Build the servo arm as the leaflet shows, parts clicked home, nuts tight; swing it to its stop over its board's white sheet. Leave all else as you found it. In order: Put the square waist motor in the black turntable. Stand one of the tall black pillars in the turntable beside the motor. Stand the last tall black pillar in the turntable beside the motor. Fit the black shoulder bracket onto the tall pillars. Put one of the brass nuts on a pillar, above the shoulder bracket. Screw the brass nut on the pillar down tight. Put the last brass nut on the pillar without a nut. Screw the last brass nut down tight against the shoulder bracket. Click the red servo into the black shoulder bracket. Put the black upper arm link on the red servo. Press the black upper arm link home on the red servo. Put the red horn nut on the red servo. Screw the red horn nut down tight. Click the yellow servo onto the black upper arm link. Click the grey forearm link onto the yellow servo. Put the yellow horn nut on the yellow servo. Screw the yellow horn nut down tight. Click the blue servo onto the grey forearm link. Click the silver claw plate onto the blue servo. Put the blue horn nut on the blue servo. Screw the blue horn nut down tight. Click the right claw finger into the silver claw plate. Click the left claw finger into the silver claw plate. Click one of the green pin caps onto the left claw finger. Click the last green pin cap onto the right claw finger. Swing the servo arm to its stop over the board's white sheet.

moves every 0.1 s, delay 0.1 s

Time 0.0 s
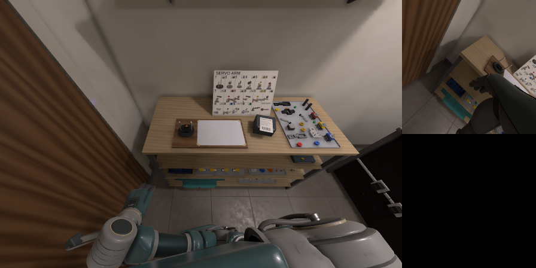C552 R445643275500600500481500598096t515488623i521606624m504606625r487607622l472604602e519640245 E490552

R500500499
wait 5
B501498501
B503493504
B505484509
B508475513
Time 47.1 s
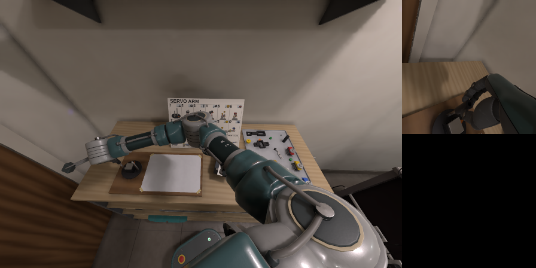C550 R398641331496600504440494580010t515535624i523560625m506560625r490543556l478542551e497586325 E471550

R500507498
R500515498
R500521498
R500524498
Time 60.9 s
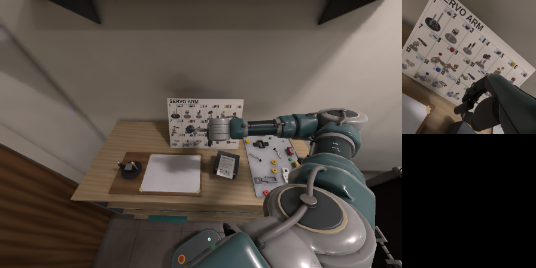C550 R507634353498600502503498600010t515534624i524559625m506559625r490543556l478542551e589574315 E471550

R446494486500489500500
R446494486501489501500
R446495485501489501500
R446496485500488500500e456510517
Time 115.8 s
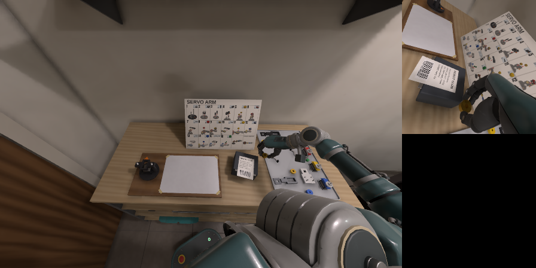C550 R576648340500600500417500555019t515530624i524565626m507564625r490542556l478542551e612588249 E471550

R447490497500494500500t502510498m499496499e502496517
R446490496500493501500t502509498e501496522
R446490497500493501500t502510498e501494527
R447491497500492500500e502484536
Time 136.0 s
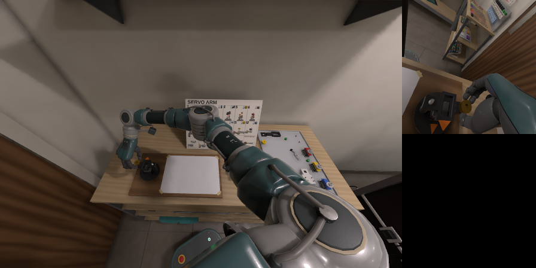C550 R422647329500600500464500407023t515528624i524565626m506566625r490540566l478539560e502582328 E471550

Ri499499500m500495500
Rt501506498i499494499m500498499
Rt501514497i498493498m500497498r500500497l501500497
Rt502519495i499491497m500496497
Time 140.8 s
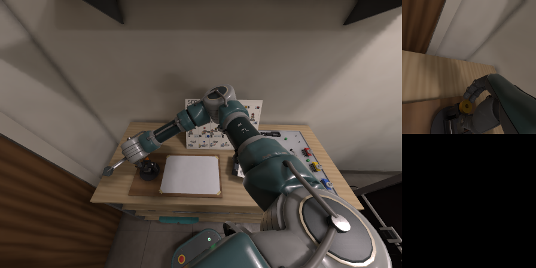C550 R422647329501600501418500558030t515524625i524569625m507569626r490539565l478539559e516568336 E471550

R499499501499463501500e495467501
R498498501499474501500r500500501
R498498501500480501500
R499499501500481500500e505512501
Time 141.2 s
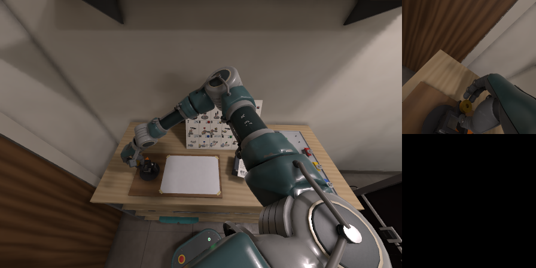C550 R422647329501600501400501505030t515524625i524569625m507569626r490540565l478539559e515556336 E471550

R499499500500478500500e514536502
R500501498500474500500e514548500
R499501498500472500500e507550495
R498501498500466500500e495548490
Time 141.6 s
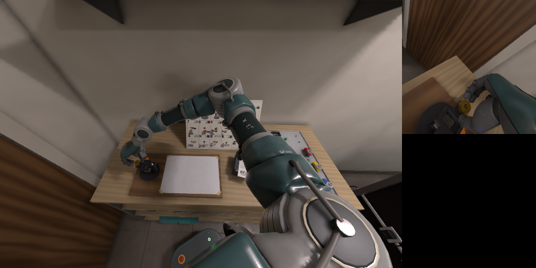C550 R421646329501600501404501472030t515524625i524569625m507569626r490540566l478539559e519566337 E471550

R499500499500459500500
R500502499500454500500
R499501499500451500500
R499501498500463500500
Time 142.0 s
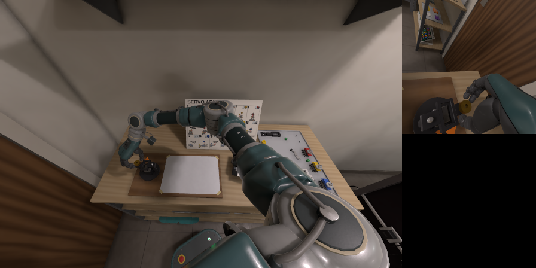C550 R422647329500600500443500418030t515524625i524569625m507569626r490540566l478539559e506582330 E471550

R499499498501483500500
hold
hold
hold
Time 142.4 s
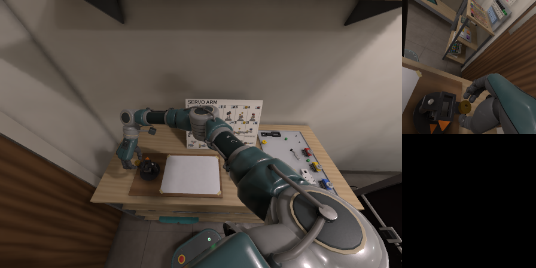C550 R422647329499600500464500407030t515524625i524569625m507569626r490540566l478539559e502582329 E471550

hold
Rt500504500i500497501m500496500
Rt500506500i500492501m500494500
Rt500506500i500495500m500494500
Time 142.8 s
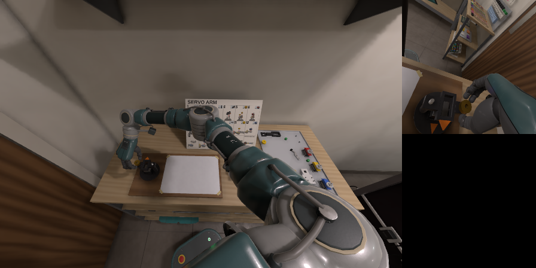C550 R422647329500600500464500407029t515525625i524569625m507569626r490540566l478539559e502582328 E471550

Rt500506499i500493499m500494499
Rt501504499i499496499m500498499
Rt501509497i499493498m499496498r500501498l501500499
Rt502515496i498491498m499494497r500500497l501500497
Rt502516495i498491497m499493497
R500500499500505500500r500500497
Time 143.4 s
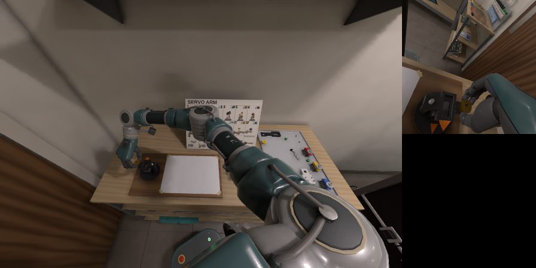C550 R422647329500600500464500407020t515529624i524563626m506564625r490540564l479539558e502582328 E471550

R500500499500523500500t501515496r500500497l501500498e522499509
R500500499500540500500l501500498
R500500499500545500500r500500497l500500498
R500500499500543500500l500500498e532489510
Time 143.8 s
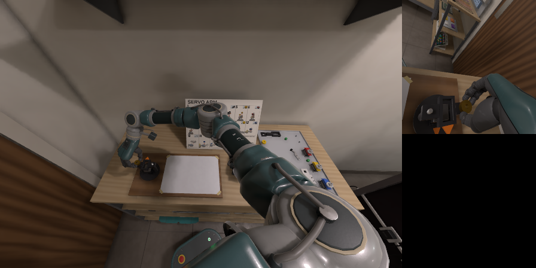C550 R422647329501600500437501423019t514529624i524563626m506563625r490540561l479539555e511582332 E471550

R500500499501539500500
R500500499501535501500r500501498l500501498
R500500498500532501500
R500500498499531500500e505493502
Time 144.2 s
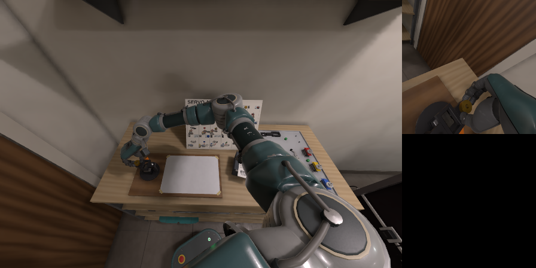C550 R422648330501600501404501471019t514529624i524563626m506563625r491540559l479540553e521575336 E471550

R500500498500531500500r499501498l500501499
R500500498500531500500
R500500498500535500500
R499500498500541500500t503514496r500502499l500501499e493519495
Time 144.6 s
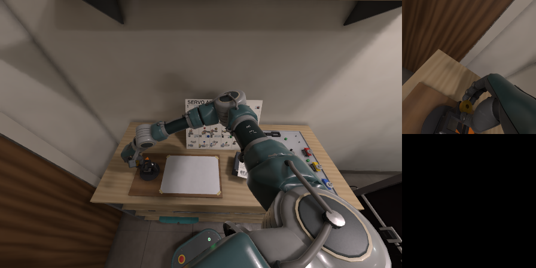C550 R422648330501600500402501517019t513529624i524563626m506564625r490541557l478541552e523575336 E471550

R499500498501547500500
R499499498501551500500e472521489
R498499498501552500500
R498499499500552500500e460517483
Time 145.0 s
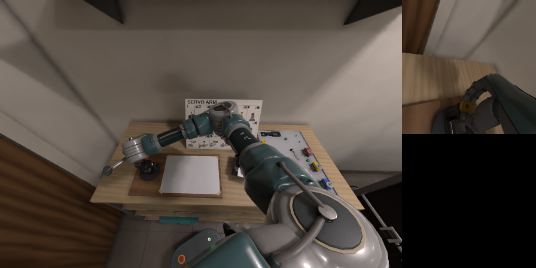C550 R422647330500600500435500576019t513530624i524563626m506564625r490543556l478542551e517583333 E471550

R498499499500552499500
R498499498500552499500t504515496
R498499498500553499500e458513473
R499499498500553499500e458503475
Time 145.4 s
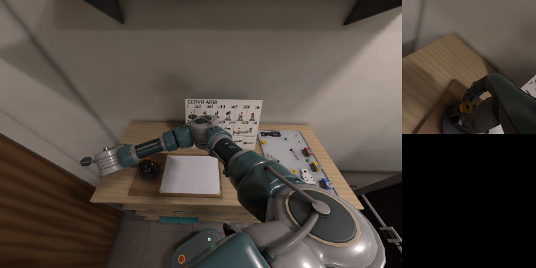C550 R422647330499600500506500600019t513529624i524562625m506564625r490543556l478542551e500591324 E471550

R499499498500552499500e458488479
R499499498500551499500e460480481
R499499498500537499500
Re487494492
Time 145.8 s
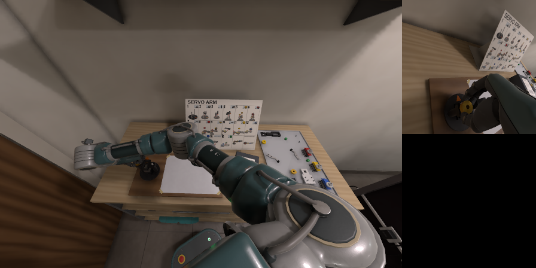C550 R422648330500600501579499561019t513530624i524562625m506564625r490543556l478542551e482588314 E471550

R500499497499503500500
hold
Rt504513496i499493498
R499498498t501506499i500497499m500497499
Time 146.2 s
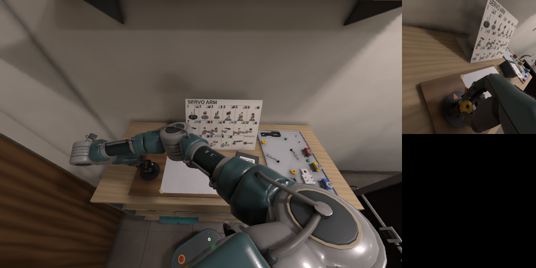C550 R422648329500600501583499555019t514530624i524562625m506564625r490543556l478542551e481587314 E471550

R499498498500498500500t499500500i499500500m500501500
R499497498500492500500t499499500i500501500m500501500
R500497498500484500500t499498500i499501500m500501500
R500497498500472500500t500497500i500501500m500501500
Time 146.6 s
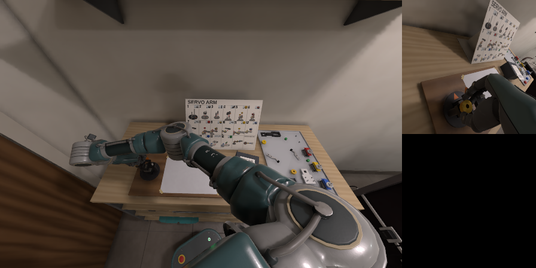C550 R422647329500600501580499560022t514529624i524564626m506566626r490543556l478542551e482587314 E471550

R501498499500460500500t500496500i500503500m500503500e523489522
R501499499500453500500t500496500i500503499m500504499
R501500499500451499500
R501500499500451499500t501499500i500502500m500500499r500499504l500498503e534482523
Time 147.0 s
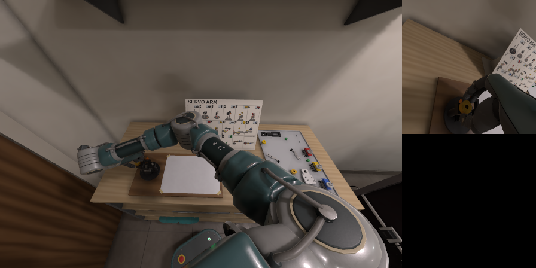C550 R422646329500600501528499596029t513525624i524568625m506570625r490543556l478542551e495581325 E471550

R501500499499451500500i500501500m500499500l500499503
R501500499499451500500r500498507l501498506e538484519
R501500499500451500500t501500500m501499500l500500504
R501499499500451500500r500500503e534483513
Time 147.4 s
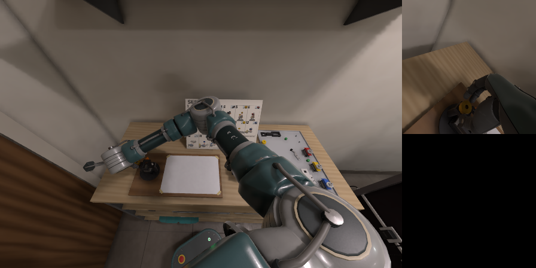C550 R422647329501600501464500593030t514524624i524569625m506570625r490542560l478540554e506576332 E471550

R501500500499451500500r500500502l500500502
R500500500499452501500r500500502e523478508
R500500500499455501500
R500499500499463500500r500500502l501500501e496466502
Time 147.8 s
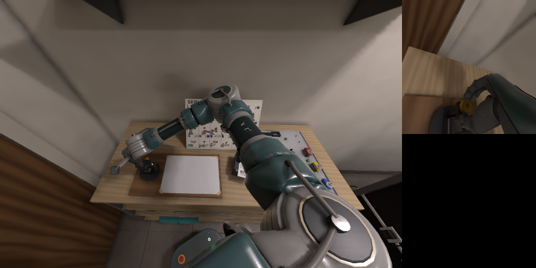C550 R422647329501600501410500544030t515524624i524569625m507569625r490541564l478540558e518567337 E471550

R499498501499472500500r500499501
R498498502499478501500
R498499501500479501500l500499501e503510500
R499500499501477500500e511534501
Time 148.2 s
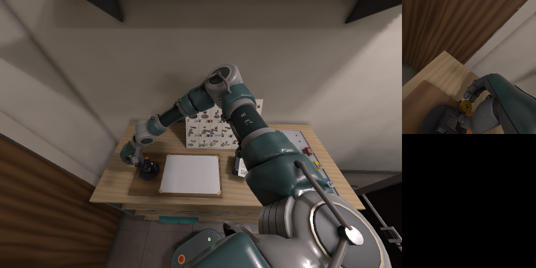C550 R422645329501600501400501498030t515524624i524569625m507569625r490540566l479540559e516555337 E471550

R500501499500474500500e511546499
R500501498500472500500e505549495
R499499499500466500500
R499501499500458500500
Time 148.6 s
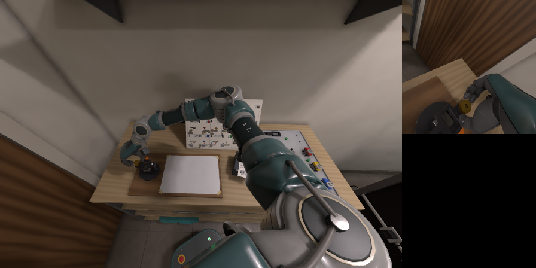C550 R421646329500600501408501461030t515524624i524569625m507569625r490540566l479539559e519572336 E471550

R498502498500453500500
R499502498500452500500
R500500498500465500500
R500499498500484500500
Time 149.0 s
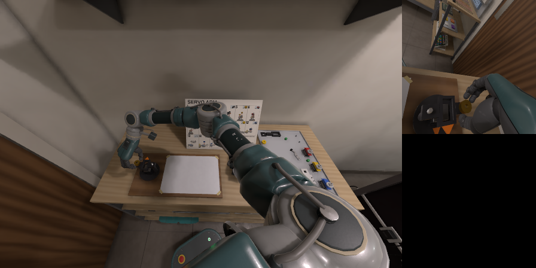C550 R422647329500600500452500412030t515524624i524569625m507569625r490540566l479539560e506581330 E471550

hold
R501500500501500499500
hold
Rt500501500i500499500
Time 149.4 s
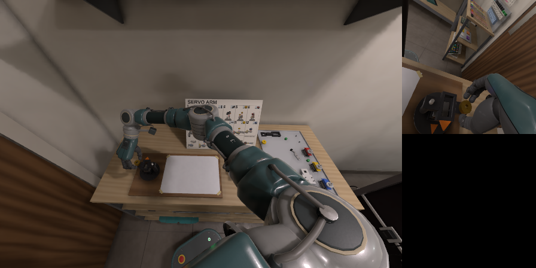C550 R422647329500600499465499407030t515524624i524569625m507569625r490540566l479539560e501582329 E471550

Rt500507500i500494500m500494500
Rt500505500i500495500m500495500
Rt501505499i500498500m500498500l500500499
Rt501509498i499496499m499497499r500500497l501500498
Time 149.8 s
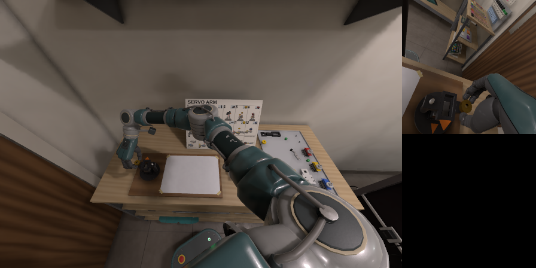C550 R422647329500600500464500407022t515528624i524566626m507565625r490540566l479539560e501581328 E471550

Rt501513496i499494498m499495498l501500497
R500499498500501500500r500500497
R500500498501515500500t501512497i499492498m500494498r500500497l501500497
R500500498501535500500r500500497e535498513
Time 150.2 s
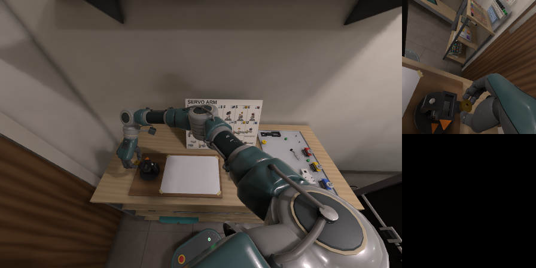C550 R422647329500600500464500407019t515531624i524565625m506564625r490540563l479539557e502581328 E471550

R501499498501544501500m500496499l500501498
R501499499500544501500t503513497r500500497l500500498
R500500499500541500500e526485509
R500500499500537500500t504512497m500495498r500501497l500501498
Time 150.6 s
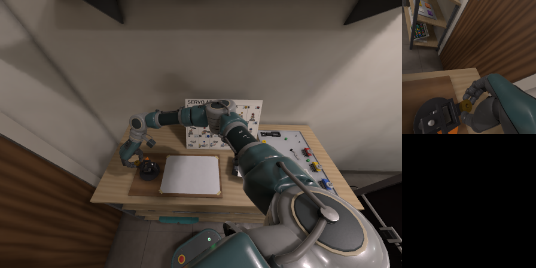C550 R422648329501600501419501442018t513531624i524565625m506564625r490540560l479540554e517580334 E471550

R500500498500533501500
R500500498500530501500e505487503
R500500498500529500500
R500500497500529500500r499501499l500501499
